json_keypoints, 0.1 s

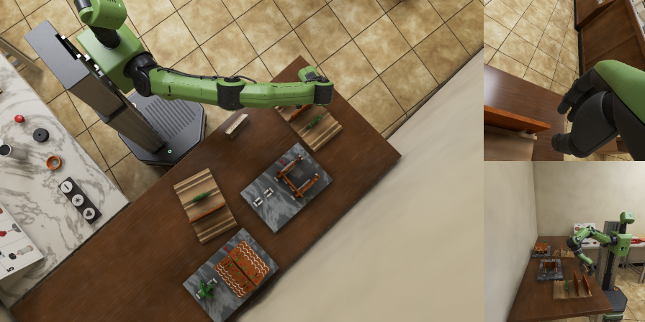R 510 -532 162, 19 -11 -98, 34 94 -4, 25, tips 13 31 124, 21 72 125, 4 70 125, -12 70 122. Base. Camera 7 -741 1397, 10 12 -99, 76 -65 0
{"arm": {"points": [487.3, -519.7, 279.5, 502.0, -553.8, 163.1, 517.4, -511.2, 161.4], "thumb": [13.0, 30.6, 124.3], "index": [21.1, 72.1, 125.4], "middle": [3.9, 69.8, 125.1], "ring": [-12.4, 69.7, 121.7]}, "base": [0.0, 0.0, 0.000]}

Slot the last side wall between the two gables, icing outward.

{"arm": {"points": [486.3, -520.0, 278.0, 501.3, -553.9, 161.7, 516.2, -511.0, 160.0], "thumb": [14.0, 27.6, 124.3], "index": [21.1, 70.6, 125.4], "middle": [3.9, 69.9, 125.1], "ring": [-12.5, 70.3, 121.8]}}
